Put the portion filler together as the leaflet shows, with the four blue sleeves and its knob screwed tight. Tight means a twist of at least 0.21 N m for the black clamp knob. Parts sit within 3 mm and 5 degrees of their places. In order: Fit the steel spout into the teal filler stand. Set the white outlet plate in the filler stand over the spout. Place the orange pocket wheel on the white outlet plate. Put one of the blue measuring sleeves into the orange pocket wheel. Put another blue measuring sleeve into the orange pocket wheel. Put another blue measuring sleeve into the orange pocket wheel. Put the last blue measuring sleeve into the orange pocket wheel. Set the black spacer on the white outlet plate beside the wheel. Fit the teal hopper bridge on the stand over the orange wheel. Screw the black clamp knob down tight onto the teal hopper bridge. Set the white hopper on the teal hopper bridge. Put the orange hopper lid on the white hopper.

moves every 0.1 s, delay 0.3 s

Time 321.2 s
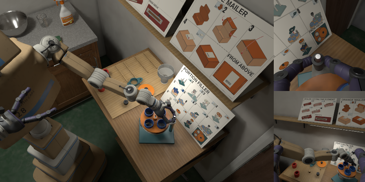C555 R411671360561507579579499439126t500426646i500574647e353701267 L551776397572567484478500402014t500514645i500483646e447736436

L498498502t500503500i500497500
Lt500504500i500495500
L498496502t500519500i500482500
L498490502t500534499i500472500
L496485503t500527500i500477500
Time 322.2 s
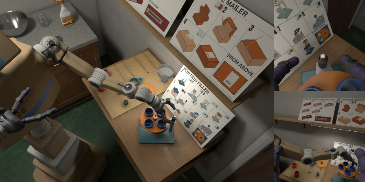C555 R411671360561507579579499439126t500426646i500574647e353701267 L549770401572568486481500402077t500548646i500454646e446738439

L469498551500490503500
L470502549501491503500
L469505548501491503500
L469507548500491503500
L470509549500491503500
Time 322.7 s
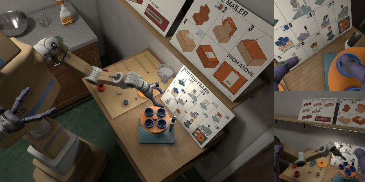C555 R411671360561507579579499439126t500426646i500574647e353701267 L533767425570571497497499400077t500547646i500454646e438752454

L470511549500491503500
L470514548500492503500
L470518548500492503500
L470521546500492502500
L472526544501493502500
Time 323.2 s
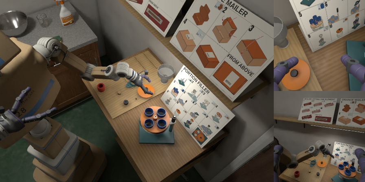C555 R411671360561507579579499439126t500426646i500574647e353701267 L518772450566575507511499401077t500547646i500454646e426760467

L473530542501494501500
L475533540500495500500
L475535539500495500500e465510485
L477533536501495500500e472506487
L479531533501495500500e479504487
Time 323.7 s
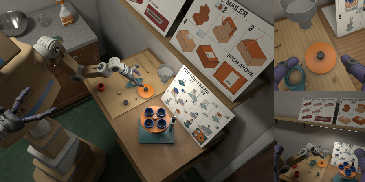C555 R411671360561507579579499439126t500426646i500574647e353701267 L504785473563576514522499403077t500547646i500454646e408768471

L484523525501496500500
L489514517501497500500
L495505509
L497502504
hold
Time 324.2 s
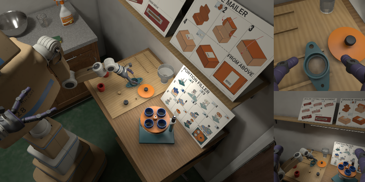C555 R411671360561507579579499439126t500426646i500574647e353701267 L494801489562577519529500404077t500547646i500454646e394771462

hold
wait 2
L500499500
hold
hold
L499498500
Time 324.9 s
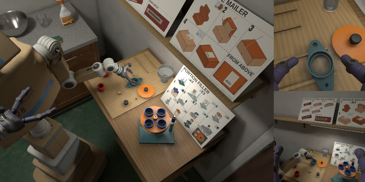C555 R411671360561507579579499439126t500426646i500574647e353701267 L493802490561576520530500405077t500547646i500454646e393771462

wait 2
L499508501
L499516500
L499520500
L499519500
L498516500
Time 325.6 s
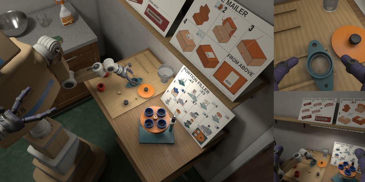C555 R411671360561507579579499439126t500426646i500574647e353701267 L494803490561576520530500405077t500547646i500454646e393771462

L498511500
hold
hold
hold
L499499501t500495500i500505500
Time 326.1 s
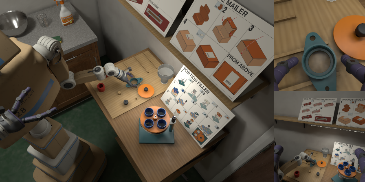C555 R411671360561507579579499439126t500426646i500574647e353701267 L494813490561577520530500405077t500547646i500454646e392771461

L499500501
Lt500495500i500505500
Lt500496500i500505500
Lt500496500i500505500
Lt500495500i500505500
Lt500495500i500505500
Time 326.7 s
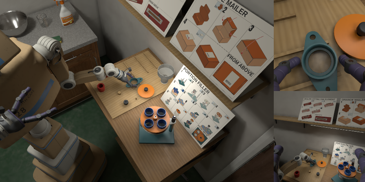C555 R411671360561507579579499439126t500426646i500574647e353701267 L494813490561576520530500405068t500543646i500458646e392771461

Lt500495500i500505500
Lt500495499i500508499
Lt500484497i500524495
Lt500474493i500538488
L499498500t500472492i500541486
L499494500t500470491i500542485
L499488500
L499481501
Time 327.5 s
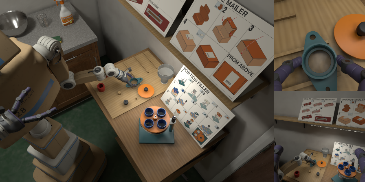C555 R411671360561507579579499439126t500426646i500574647e353701267 L494813490561576520530500405056t500537646i500464646e392771461

L499478501
L499481500
L499488500
L499494501
L499497501
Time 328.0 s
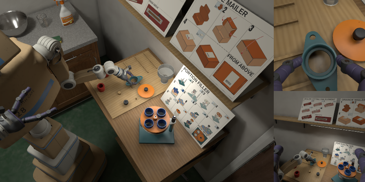C555 R411671360561507579579499439126t500426646i500574647e353701267 L493807490561576520530500405055t500536646i500464646e392771461

hold
hold
R498497501 L499497500
R498490501e502493501 L499490500e506491487
R498482500e502485501 L499481501e510481476
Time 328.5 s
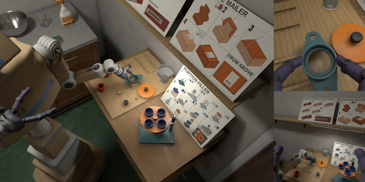C555 R411671360561507579579499439126t500426646i500574647e353701267 L494804490561576520530500405055t500536646i500464646e393771461

R499475500e502479501 L500474500e511475476
R498473500e502476501 L499473500e510476482
R498474501e502477501 L499474501e509477486
R498477501e502480501 L499477501e509477487
R498482501e500485500 L499482501e509476486
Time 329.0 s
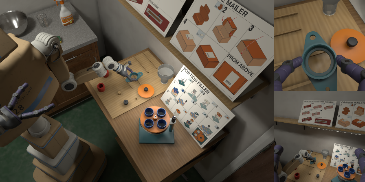C555 R411663360561507579579499439126t500426646i500574647e354695267 L494796490562576519530500405055t500536646i500464646e396765453

Re499492500 Le508481486
R499497500
L498499500
hold
hold
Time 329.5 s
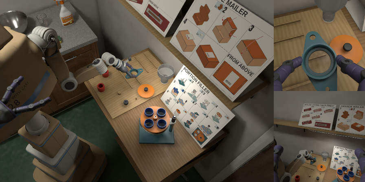C555 R411655360561507579579499439126t500426646i500574647e354686267 L494788490561577519530500405055t500536646i500464646e400753444

L502494497499502501500
L506489491499504501500
L512483482500507501500
L517478473500509501500
L521475466499509501500
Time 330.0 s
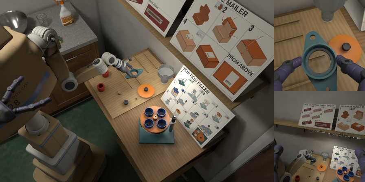C555 R411655360561507579579499439126t500426646i500574647e354686267 L494787489561577518529500404055t500536646i500464646e401753444

L523473460499508501500
L523476456499507501500
L522479455500507500500
L523481454499507499500
L522483453499507499500
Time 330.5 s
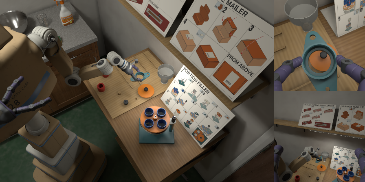C555 R411655360561507579579499439126t500426646i500574647e354686267 L505776472562578510515500401055t500536646i500464646e407753453

L522484452499507499500
L521486452500507499500
L521487450499507499500
L520488451499508499500
L519488449499509498500
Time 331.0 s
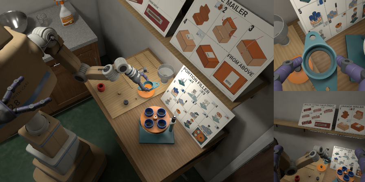C555 R411655360561507579579499439126t500426646i500574647e354686267 L517768447563578502503500400055t500536646i500464646e420748456

L519489450499509498500
L519490449499510499500
L518492450500510499500
L517493452500510499500e516476475
L515496458499509499500
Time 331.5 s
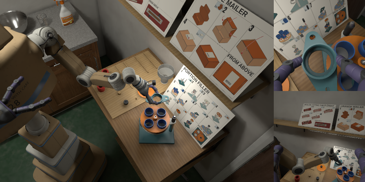C555 R411655360561507579579499439126t500426646i500574647e354686267 L528763421564577493489500401055t500536646i500464646e430740443

L510501471499507500500
L505504482499505500500
L501503493
hold
hold
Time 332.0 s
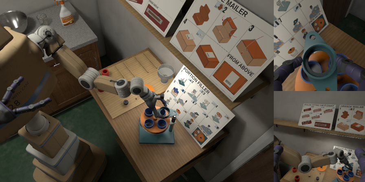C555 R411655360561507579579499439126t500426646i500574647e354686267 L537763400562577484474500403055t500536646i500464646e437729431

hold
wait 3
L498498502
hold
hold
hold
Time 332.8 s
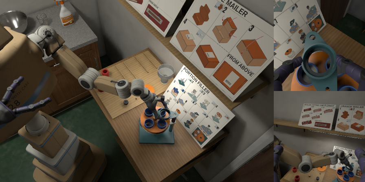C555 R411655360561507579579499439126t500426646i500574647e354686267 L537764398562577483473500404055t500536646i500464646e437728430

L499501500500500499500
L499503499500500498500
L499503499500500498500
L499502501
L499503501
L498506501
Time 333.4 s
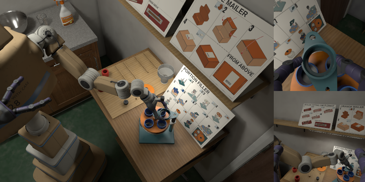C555 R411655360561507579579499439126t500426646i500574647e354686267 L537764398563576483473500404055t500536646i500464646e437728430

L498509501
L498509501
L499505501
hold
hold
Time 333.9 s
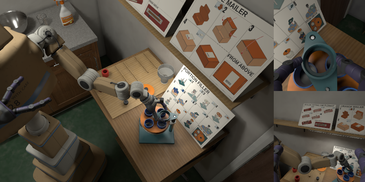C555 R411655360561507579579499439126t500426646i500574647e354686267 L537768398563576483473500404055t500536646i500464646e436729430

hold
L498499502t500485497i500522495
Lt500499500i500501500
Lt500502500i500498500
L499499501t500504500i500496500
L499498501t500510500i500491500
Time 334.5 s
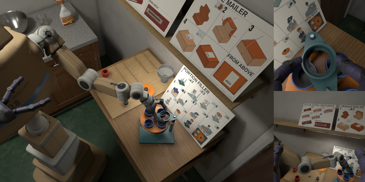C555 R411655360561507579579499439126t500426646i500574647e354686267 L537770398563575483473500404056t500536646i500464646e436729430

L499496501t500511500i500489500
L499491501t500507500i500493500
L497485504t500502500
L488481514501501502500
L478481526501501504500
L469486535501501505500
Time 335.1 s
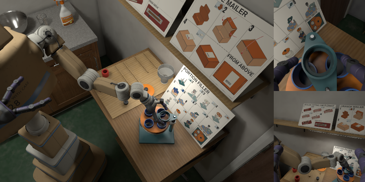C555 R411655360561507579579499439126t500426646i500574647e354686267 L537769398563575483473500404079t500548646i500453647e436729430

L463494540501501506500
L460502542502499507500
L459508540502495508500
L459514537502492509500
L459518535502491509500
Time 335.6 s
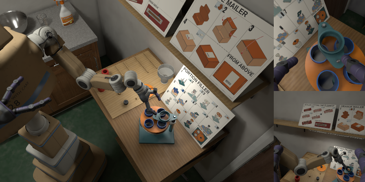C555 R411655360561507579579499439126t500426646i500574647e354686267 L525762411559579483472500404078t500548646i500453647e430738438

L460524533502490511500
L461530531502490514500
L466535527502490517500
L470539524502491519500
L474539520501493519500
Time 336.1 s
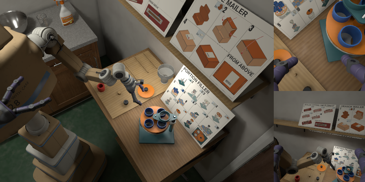C555 R411655360561507579579499439126t500426646i500574647e354686267 L504770430548587492484500401078t500548646i500453647e422747457

L476537518500494519500
L477534517500494518500
L479530515500495516500
L484522512501497512500
L489513508500498508500
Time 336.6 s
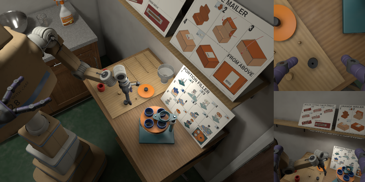C555 R411655360561507579579499439126t500426646i500574647e354686267 L489790442519598499499499400078t500548646i500453647e417749461

L495505504500499504500
hold
hold
hold
hold
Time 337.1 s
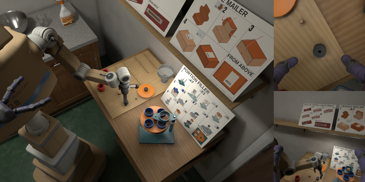C555 R411655360561507579579499439126t500426646i500574647e354686267 L482801447500600499504499400078t500548646i500453647e418749459

hold
L499499500
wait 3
L498507499t500488500i500512500
L497516499
L497521499t500489500i500512500
L498520500t500497499
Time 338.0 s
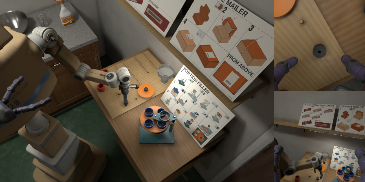C555 R411655360561507579579499439126t500426646i500574647e354686267 L482801447500600499504499400078t500548646i500453647e418749459

L499516500t500488497i500519496
L499510500t500495499i500507499
L499505501t500487498i500517496
Lt500505502i500492502
Li500491502
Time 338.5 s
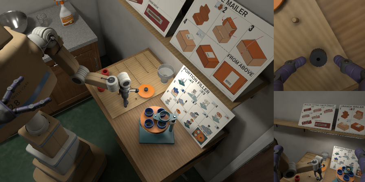C555 R411655360561507579579499439126t500426646i500574647e354686267 L481811446500600499504499400042t500531645i500472645e416749453

hold
hold
Lt500495500i500505500
L499499501i500505500
Li500505500
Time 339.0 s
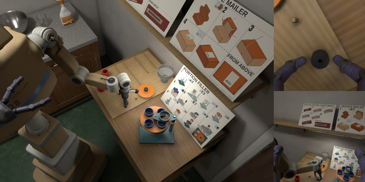C555 R411655360561507579579499439126t500426646i500574647e354686267 L481812446500600499504499400049t500533646i500468647e416749453

Lt500494500i500505500
Lt500494500i500505500
Li500505500
Lt500494500i500505500
Lt500494500i500505500
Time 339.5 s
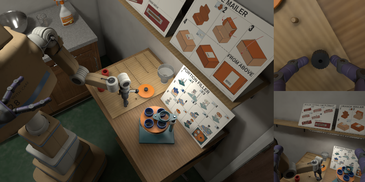C555 R411655360561507579579499439126t500426646i500574647e354686267 L481812446500600499504499400036t500526646i500474647e416749453

Lt500499500i500501500
Lt500490496i500515495
Lt500481491i500530486
L499498501t500473487i500539479
L499491500t500475488i500538480
L499484500t500475488i500538480
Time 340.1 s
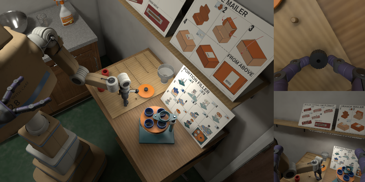C555 R411655360561507579579499439126t500426646i500574647e354686267 L481812446500600499504499400027t500521646i500477647e416749453

L499479500500499498500
L498478501500499495500
L498485500500500494500
L498494500500500494500
L498499499500499493500
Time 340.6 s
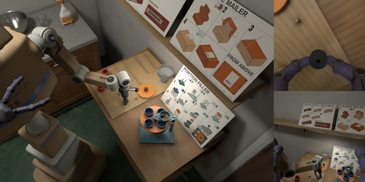C555 R411655360561507579579499439126t500426646i500574647e354686267 L481807446501600500505500400024t500519645i500479646e416750456

L498501499501499492500
L498500500501499492500
L498499500500499493500
L498498500500500492500
L498497500501500491500
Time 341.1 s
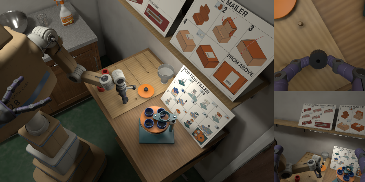C555 R411655360561507579579499439126t500426646i500574647e354686267 L481804446514599500506500400024t500519645i500479646e410752458

L498497500501500491500
L498498500500500492500
L499499501500501494500
L499499503501502495500
hold
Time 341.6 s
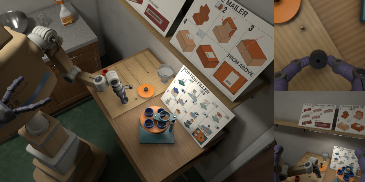C555 R411655360561507579579499439126t500426646i500574647e354686267 L481803446528596501506500400024t500519645i500479646e402754459

L499499502
L500499501500500499500
hold
hold
hold
